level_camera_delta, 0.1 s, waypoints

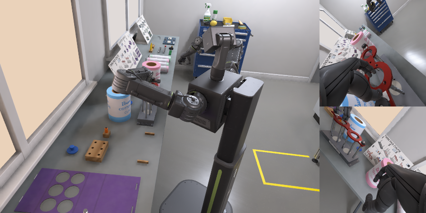R 224 690 1658, 0 100 0, -100 0 -6, 20, tips 14 16 91, 14 61 91, 5 36 62, -9 33 56, -18 33 50. L -35 736 1287, 0 100 0, -3 0 -100, 39, tips 13 -17 104, 20 -68 105, 5 -69 105, -8 -34 55, -18 -33 50. Base. Camera 1735, 3 55 84, 100 -5 0

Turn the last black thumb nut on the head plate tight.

R499499498500499500501t500499500i500500500m500500499r500501499l500499499 L507500488501499500502t506503500i500500500m501500500r500500499l500500499 B500501500
